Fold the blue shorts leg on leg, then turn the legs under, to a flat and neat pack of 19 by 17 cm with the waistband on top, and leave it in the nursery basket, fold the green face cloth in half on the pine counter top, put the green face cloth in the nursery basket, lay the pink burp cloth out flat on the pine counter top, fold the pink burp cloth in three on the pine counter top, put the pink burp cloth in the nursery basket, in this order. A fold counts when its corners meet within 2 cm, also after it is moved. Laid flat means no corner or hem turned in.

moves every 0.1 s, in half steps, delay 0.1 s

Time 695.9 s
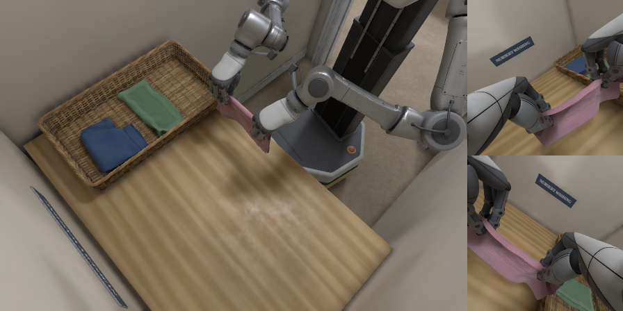C562 R504727417498599489427491433000t517542635i526554636m508554637r489552632e549712516 L527724387484598510585509552000t516462635i525447635m506446637r489448632e645693372

Rt503522492 Lt502479493 B529515445
Rt503522492 Lt502479493 B522512456
Rt503522492 Lt502479493 B513507473
Rt503522492 Lt502479493
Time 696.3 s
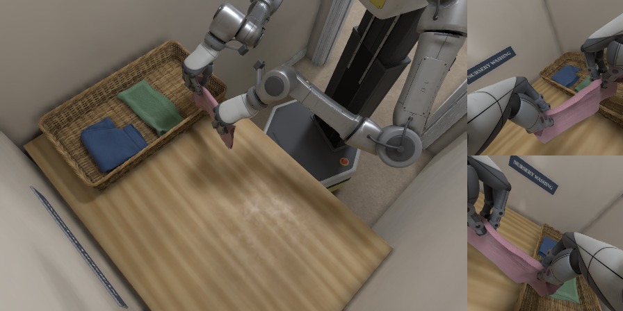C562 R485727426497599489417491444000t517542635i526554636m508554637r489552632e545713519 L504725394486598513592508539000t516462635i525447635m506446637r489448632e617693361

Rt503522492 Lt502479493
Rt503522492 Lt502479493
Rt503522492 Lt502479493
Rt503522492 Lt502479493
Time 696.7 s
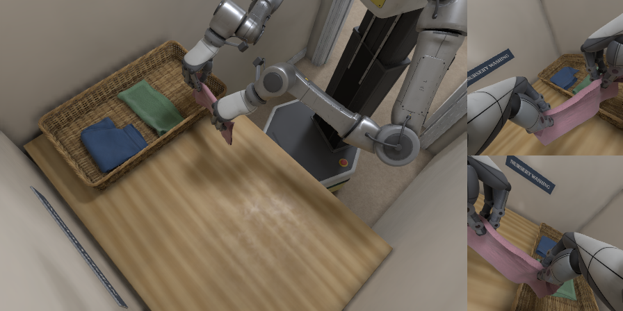C562 R486726428496599489417491445000t517542635i526554636m508554637r489552632e545713520 L504724395485598512592509538000t516462635i525447635m506446637r489448632e614693360

Rt503522492 Lt502479493
Rt503522492 Lt502479493
Rt503522492 Lt502479493
Rt503522492 Lt502479493
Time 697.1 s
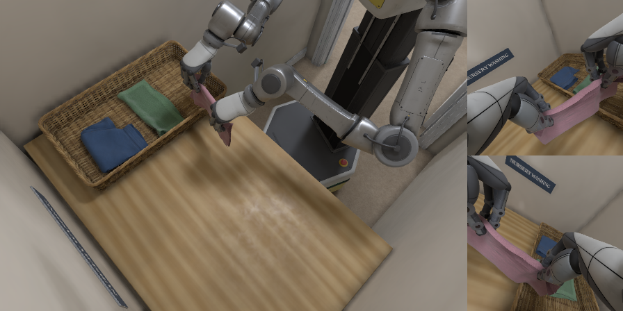C562 R485727427497599489417491445000t517542635i526554636m508554637r489552632e545713520 L503724394486598513592509538000t516462635i525447635m506446637r489448632e614693360

Rt503522492 Lt502479493
Rt503522492 Lt502479493
Rt503522492 L499498504t502479493
R494498510502498499500t503522492e486494508 L497498511501500498500t502479493
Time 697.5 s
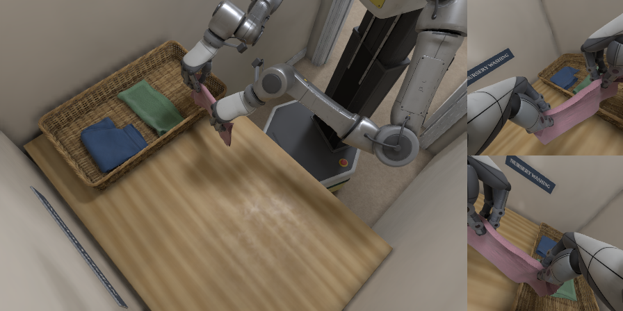C562 R485727427496599489417491445000t517542635i526554636m508554637r489552632e545713520 L503724394486598513592509538000t516462635i525447635m506446637r489448632e614693360

R489496520503496497500t503522492e472488520 L494498522501498498500t502479493
R483498528503496495500t503522492e461482532 L488498530503496495500t502479493
R480498533503496495500t503522492e452478538 L483498536503496495500t502479493
R479498535505494495500t503522492e458478535 L483500538503496495500t502479493
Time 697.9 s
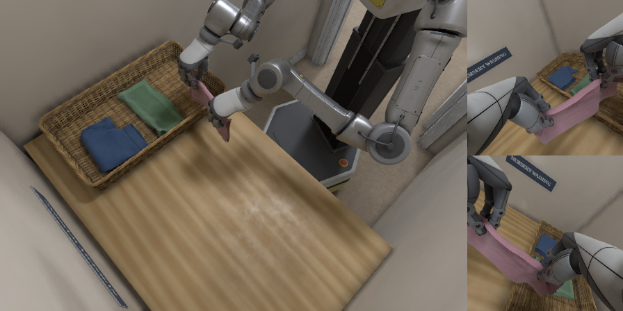C562 R482727431499600491418494443000t517542635i526554636m508554637r489552632e540711524 L501724399488598514592505540000t516462635i525447635m506446637r489448632e610694362

R477498536507494494500t503522492 L482500540504496493500t502479493
R475498538507494494500t503522492 L481500543504496493500t502479493
R474498540507494494500t503522492 L481500545504496493500t502479493
R472498541507492494500t503522492 L480500547504496493500t502479493
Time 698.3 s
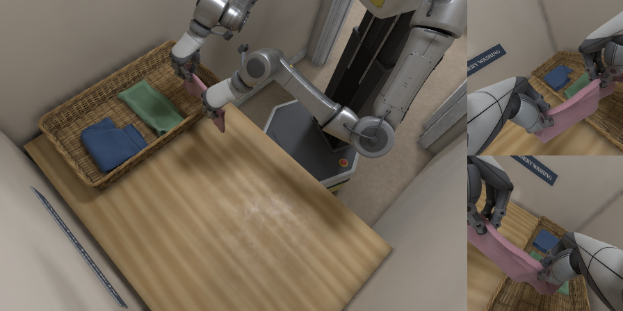C562 R477727439503600496421500439000t517542635i526554636m508554637r489552632e533707530 L497725407492598517590500543000t516462635i525447635m506446637r489448632e602696367

R471498543506492492500t503522492 L478500550506496492500t502479493
R469498546506492492500t503522492 L477500550506496492500t502479493
R471498543509492493500t503522492 L478500550506494492500t502479493
R471498543509492493500t503522492 L478500550504494493500t502479493e451494534
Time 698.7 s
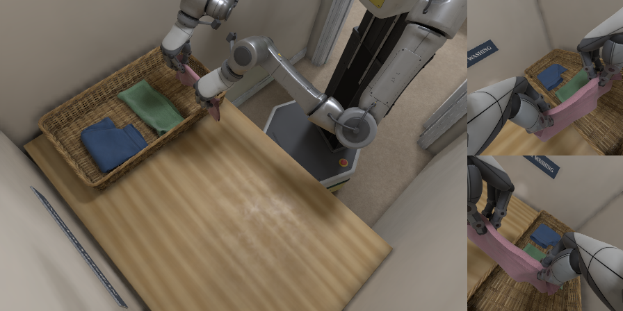C562 R470727448509600501425507434000t517542635i526554636m508554637r489552632e529704535 L492726417498598521589492545000t516462635i525447635m506446637r489448632e593697375

R471500543509492493500t503522492 L478500550504496491500t502479493
R471498543507494494500t503522492 L478498548506496492500t502479493
R470498542507494494500t503522492 L480500547506494492500t502479493
R483498528505496495500t503522492 L488500530t502479493
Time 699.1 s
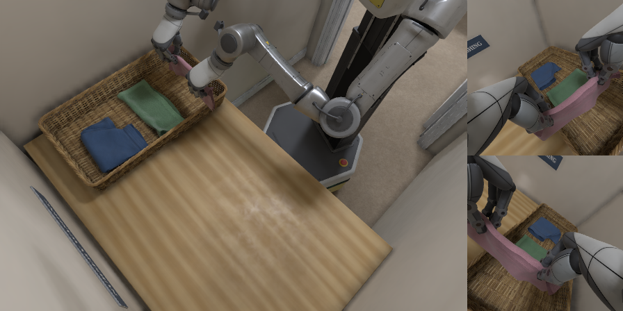C562 R464727457513599508429514431000t517542635i526554636m508554637r489552632e524699540 L487726428503597525586485548000t516462635i525447635m506446637r489448632e584696382

Rt503522492 Lt502479493
Rt503522492 Lt502479493
Rt503522492 Lt502479493
Rt503522492 Lt502479493
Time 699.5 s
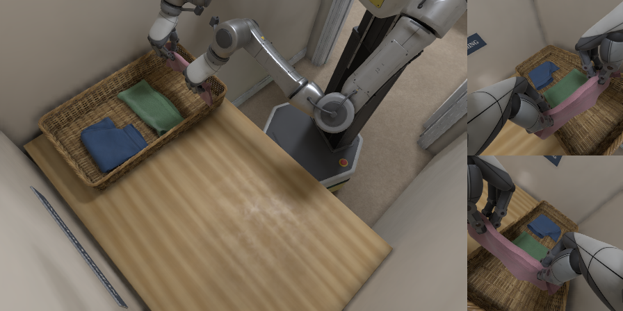C562 R462727460515598509430517431000t517542635i526554636m508554637r489552632e522698541 L486726431504597525586483549000t516462635i525447635m506446637r489448632e580696386

Rt503522492 Lt502479493
Rt503522492 Lt502479493
Rt503522492 Lt502479493
Rt503522492 L502498499t502479493
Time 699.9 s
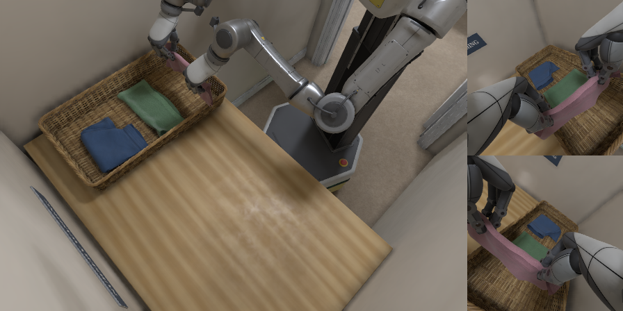C562 R462727460515598509430517431000t517542635i526554636m508554637r489552632e522698541 L486726430504597525586483549000t516462635i525447635m506446637r489448632e581696385

Rt503522492 Lt502479493
Rt503522492 Lt502479493
Rt503522492 Lt502479493
Rt503522492e503504489 Lt502479493
Rt503522492e520520467 Lt502479493
Rt503522492e535530447 Lt502479493
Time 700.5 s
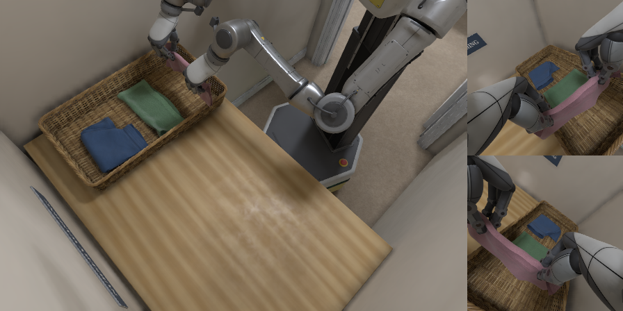C562 R462727460515599509430517431000t517542635i526554636m508554637r489552632e522698541 L486726430504597525586483549000t516462635i525447635m506446637r489448632e580696385

Rt503522492e540532435 Lt502479493
Rt503522492e541526431 Lt502479493
Rt503522492e534518437 Lt502479493
Rt503522492 Lt502479493
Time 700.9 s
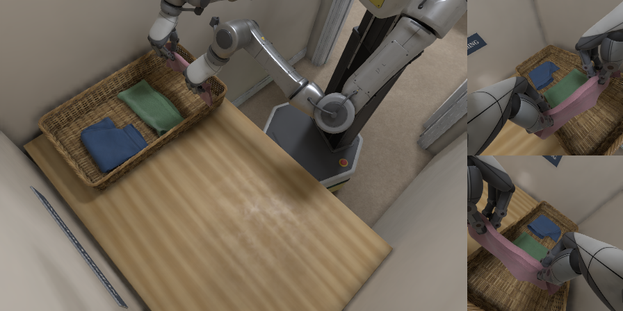C562 R462727459515599509430517431000t517542635i526554636m508554637r489552632e531705529 L486726430504597526586483549000t516462635i525447635m506446637r489448632e580696385

Rt503522492 Lt502479493
Rt503522492 Lt502479493
Rt503522492 Lt502479493
Rt503522492 Lt502479493
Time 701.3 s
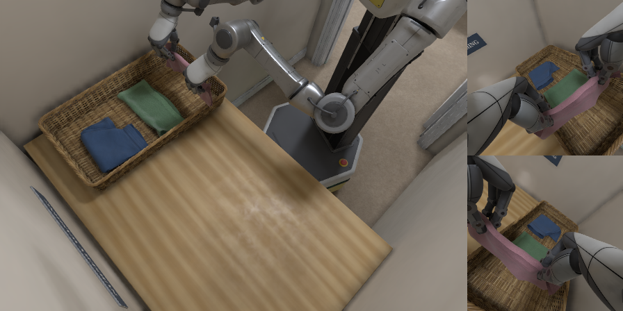C562 R462727460515598509430517431000t517542635i526554636m508554637r489552632e533706525 L486726430504597526586483549000t516462635i525447635m506446637r489448632e581696385

R499498504500498500500t503522492 L501498504502500499500t502479493
R493498512502496499500t503522492 L495498514501498498500t502479493
R485498521503496497500t503522492e474484520 L490500524503498495500t502479493
R481500528505496495500t503522492e466478528 L486500531503498495500t502479493
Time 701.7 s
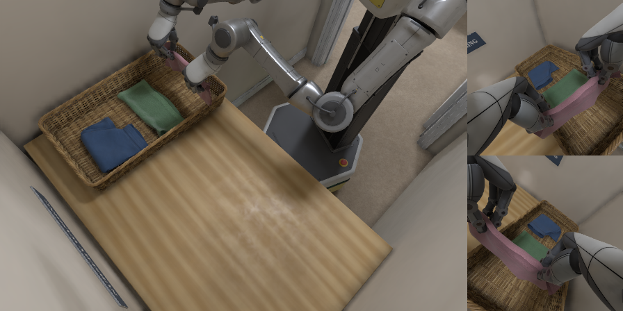C562 R461727461515598511431518429000t517542635i526554636m508554637r489552632e533706526 L485726432505596527585482550000t516462635i525447635m506446637r489448632e580696387

R480502533505496495500t503522492e469478523 L484502533503496495500t502479493
R480500533505494495500t503522492 L485502535505496495500t502479493
R482502532505494496500t503522492 L487502535505496495500t502479493
R483504530505494496500t503522492 L489504534503496495500t502479493
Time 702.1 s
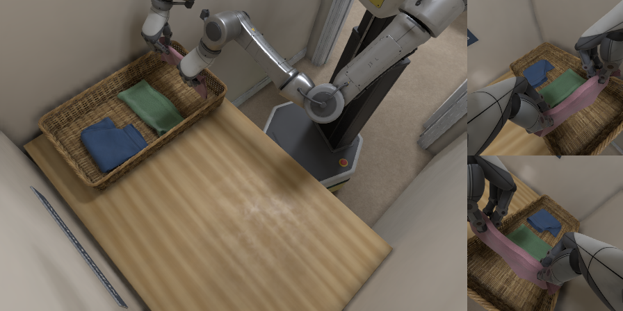C562 R456728468518597515435523428000t517542635i526554636m508554637r489552632e527702531 L481727439509595530583477551000t516462635i525447635m506446637r489448632e574695392

R487506528505496496500t503522492 L492508529503498495500t502479493
R492506523503498497500t503522492 L495508526503498497500t502479493
R498508517501498498500t503522492 L501510518501498498500t502479493
R505510511t503522492 L508512512t502479493
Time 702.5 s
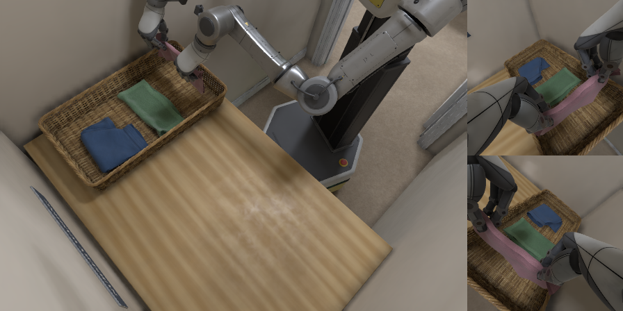C562 R453730473520596518437527427000t517542635i526555636m508554637r489552632e524700533 L479729446511594532581473552000t516462635i525447635m506446637r489448632e571695398

R508516506t503522492 L510516507t502479493
R510522506t503522492 L510522507t502479493
R510528506t503522492 L510528507t502479493
R510530506t503522492 L510532507t502479493
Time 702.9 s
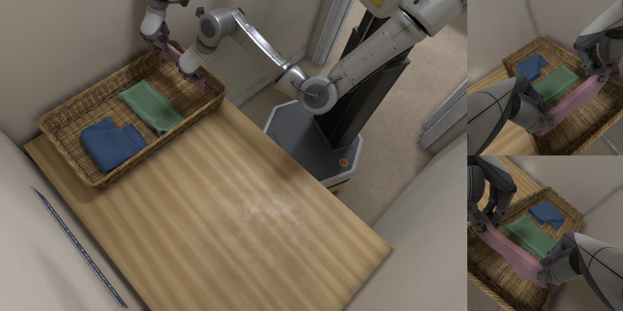C562 R455734475521596518438527427000t517542635i526555636m508554637r489552632e526701535 L481733447511594532581473552000t516462635i525447635m506446637r489448632e572696400

R510532506t503522492 L510532506t502479493
R510532506t503522492 L507532504t502479493e506506500
R508530506t503522492 L507530502t502479493
R505526505t503522492 L507528502t502479493
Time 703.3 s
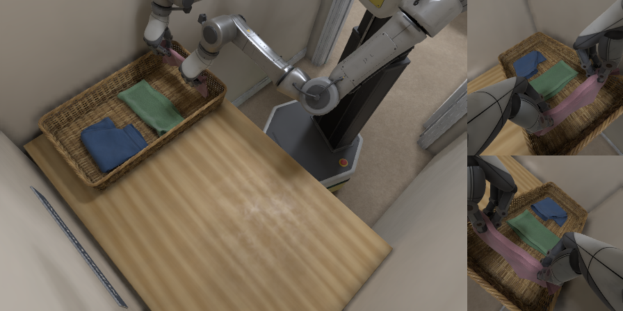C562 R456741476521596518438527427000t517542635i526555636m508554637r489552632e529704536 L482741449511594532581473552000t516462635i525447635m506446637r489448632e574699401

R507520502t503522492 L507522502t502479493
R504510501t503522492 Lt502479493
Rt503522492 Lt502479493
Rt503522492 Lt502479493
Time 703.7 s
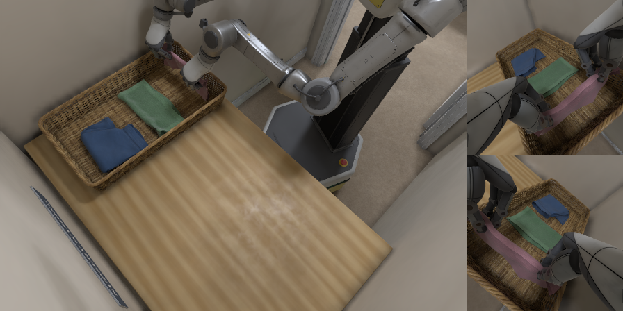C562 R456745477521596518438527427000t517542635i526555636m508554637r489552632e530705537 L483745449511594532581473552000t516462635i525447635m506446637r489448632e575700402

Rt503522492 Lt502479493
Rt503522492 Lt502479493
Rt503522492 Lt502479493
R504496499t503522492 Lt502479493
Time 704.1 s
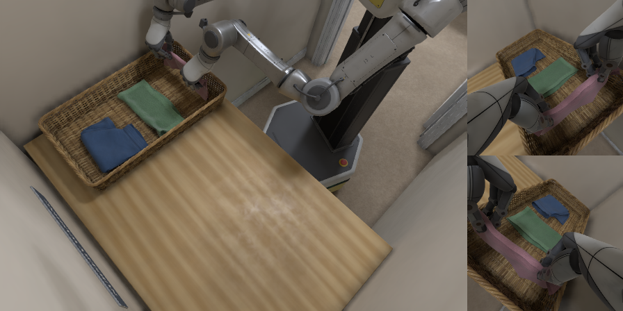C562 R456745477521596518438527427000t517542635i526555636m508554637r489552632e530705537 L483745449511594532581473552000t516462635i525447635m506446637r489448632e575700402

Rt503522492 Lt502479493
R504496499t503522492 Lt502479493
Rt503522492 Lt502479493
Rt503522492 Lt502479493
Rt503522492 Lt502479493
Rt503522492 Lt502479493
Rt503522492 Lt502479493
R506498500t503522492 L505500503t502479493
R510500506501500502500t503522492 L510502506501500502500t502479493
R513502509499500502500t503522492 L513502509499500502500t502479493
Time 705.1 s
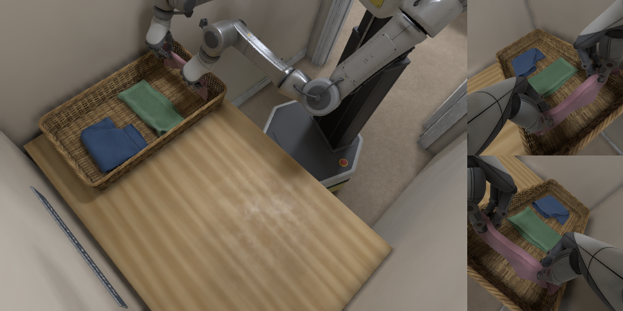C562 R457745477521596518438527427000t517542635i526555636m508554637r489552632e530705537 L483745449511594532581473552000t516462635i525447635m506446637r489448632e575700402

R513504511497500503500t503522492 L513504511497500503500t502479493
R513506511t503522492 L513506511499500502500t502479493
R513508511498500501500t503522492 L515508508499500502500t502479493
R513508511t503522492 L515512508t502479493
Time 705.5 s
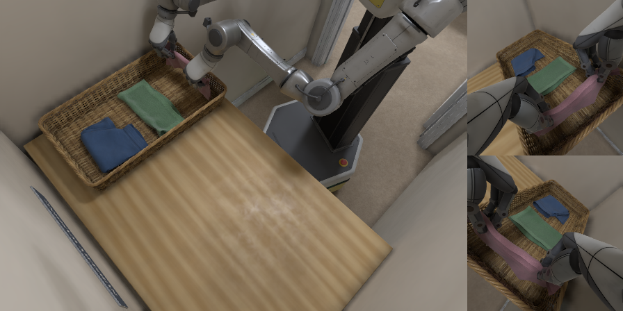C562 R459746479519597517437525426000t517542635i526555636m508554637r489552632e533708540 L485746452510595531581475553000t516462635i525447635m506446637r489448632e577702403

R515512510t503522492 L513514511t502479493
R513514509t503522492 L513514509t502479493
R510516506t503522492 L510516507t502479493
R504516501502500499500t503522492 L504516501502500499500t502479493
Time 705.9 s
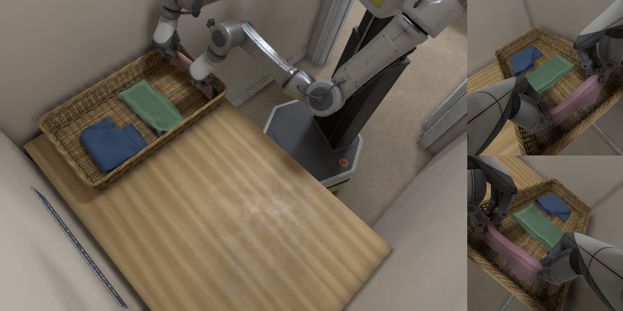C562 R461749481519597516437525426000t517542635i526555636m508554637r489552632e536710542 L487749454509595530581476553000t516462635i525447635m506446637r489448632e579704404

R496514493505500496500t503522492 L496516495503500497500t502479493
R490512488507500496500t503522492 L490514488504500493500t502479493
R487512485507500494500t503522492 L487512485506500492500t502479493
R487512485509500493500t503522492 L487512485506500492500t502479493
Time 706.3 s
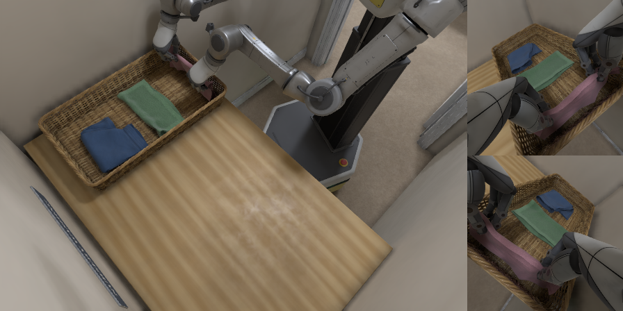C562 R461753480521596519438528427000t517542635i526555636m508554637r489552632e535709540 L487753453512594532581472552000t516462635i525447635m506446637r489448632e579704405

R490510486509500493500t503522492 L490512486506500492500t502479493
R490510488507500496500t503522492 L490510488506500492500t502479493
R493510490507500496500t503522492 L491510490504500493500t502479493
R493512490507500494500t503522492 L490510488504500493500t502479493
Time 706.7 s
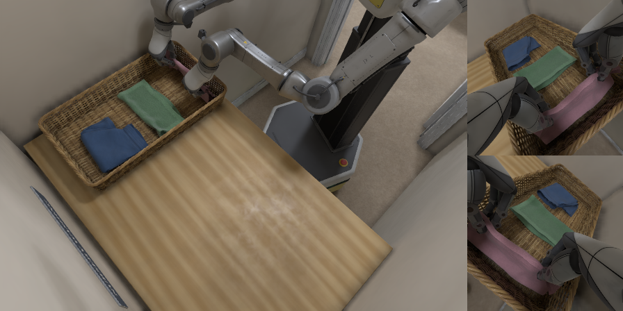C562 R458756478526593525439535429000t517542635i526555636m508554637r489552632e530705534 L484756450518592536579465551000t516462635i525447635m506446637r489448632e576702405

R490510488507500494500t503522492 L490512488504500493500t502479493
R491510490507500494500t503522492 L490512488504500493500t502479493
R493510490507500496500t503522492 L491510490504500493500t502479493
R493510490507500496500t503522492 L493510490504500493500t502479493
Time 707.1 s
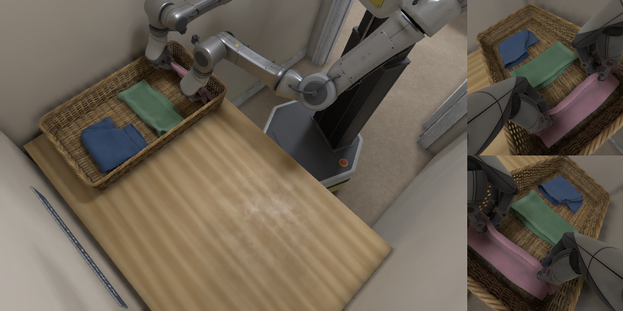C562 R456759476530591529441542431000t517542635i526555636m508554637r489552632e526701529 L482759448523589539577459549000t516462635i525447635m506446637r489448632e573700406

R493508491507500496500t502522492 L493508491505500495500t502479493
R494506493505500496500t502522492 L493508491505500495500t502479493
R496508493505500496500t502521492 L495510491504500493500t502479493
R496508493505500495500t502521492 L495510491504500493500t502479493
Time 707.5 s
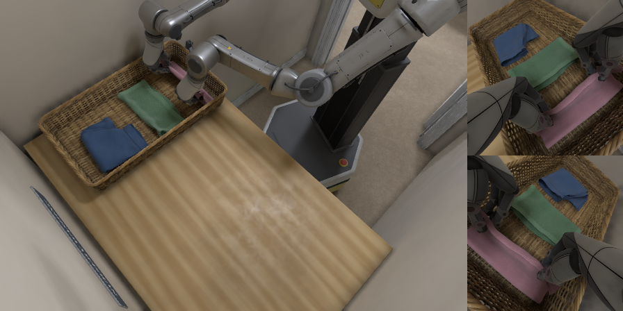C562 R454761474533588534443547433000t517542635i526555636m508554637r489552632e523696523 L480761447528586542574453548000t516462635i525447635m506446637r489448632e570698408

R495506491507500494500t502521492 L493508491505500495500t502479493
R496508493505500496500t502521492 L494508493505500495500t502479493
R496506493505500496500t502521492 L496508493503500495500t502479493
R496506495505500496500t502521492 L496508495503500495500t502479493
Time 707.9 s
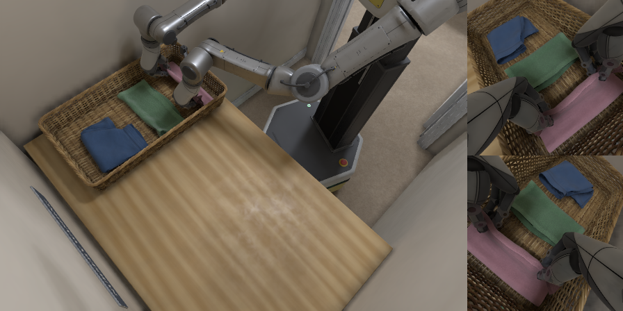C562 R452763472537585538445553435000t517542635i526555636m508554637r489552632e519691516 L478764445532583545572447546000t516462635i525447635m506446637r489448632e567695410

R498506494t502521492 L496508495503498495500t502479493
R500508494503498497500t502521492 L498506494t502479493
R501506496503498497500t502521492 L498504494501500498500t502479493
R501496498504500499500t502521492 L499504496t502479493
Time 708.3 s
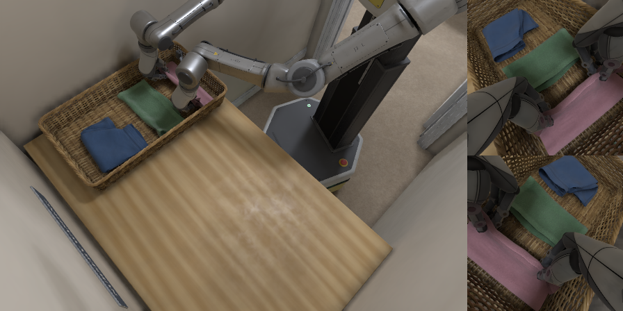C562 R451766471540583540447556436000t517542635i526555636m508554637r489552632e517683507 L477766444535581547569444545000t516462635i525447635m506446637r489448632e564693412

Rt502521492 Lt502479493
Rt502522492 L504498501500500500500t502479493
Rt502522492 Lt502479493
Rt502521492 Lt502479493
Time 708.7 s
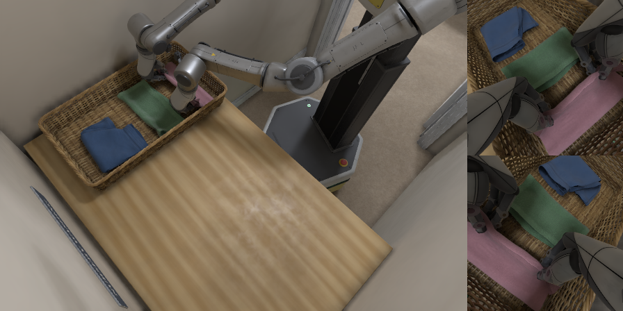C562 R450766470540581542448558438000t517542635i526555636m508554637r489552632e515676500 L476766443536580548569443545000t516462635i525447635m506446637r489448632e563692413

Rt502521492 Lt502479493
Rt502521492 Lt502479493
Rt502522492 Lt502479493
Rt502522492 L504496499t502479493
Rt502521492 Lt502479493
R509494504t502521492 Lt502479493
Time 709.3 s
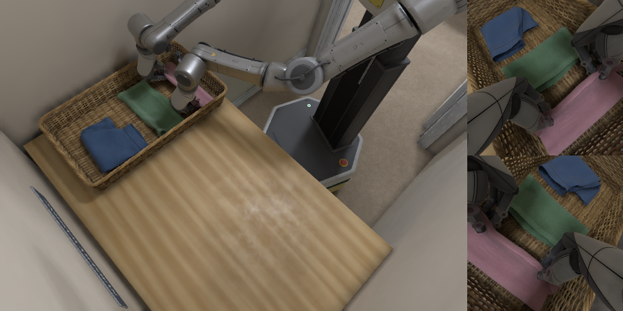C562 R450766471540582542448558437000t517542635i526555636m508554637r489552632e515676500 L476766443536580548569443545000t516462635i525447635m506446637r489448632e563692413

Rt502521492e501504510 Lt502479493
Rt502522492e501506510 Lt502479493
Rt502522492e501500504 Lt502479493
Rt502521492e501494498 Lt502479493
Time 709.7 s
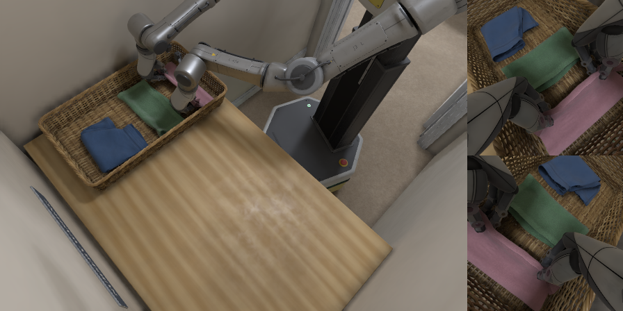C562 R450766471540582542447558437000t517542635i526555636m508554637r489552632e515677501 L476766443536580548569443545000t516462635i525447635m506446637r489448632e563692413

Rt502521492 Lt502479493
Rt502521492 Lt502479493
Rt502522492 Lt502479493
Rt502520493i497489496m498493496r500501500 Lt502480493i497509497m500507496r500499500
R507492502499500502500t500507496i499500499m499503498r500509501 L502496499t501491496i499498500m500497498r500491501
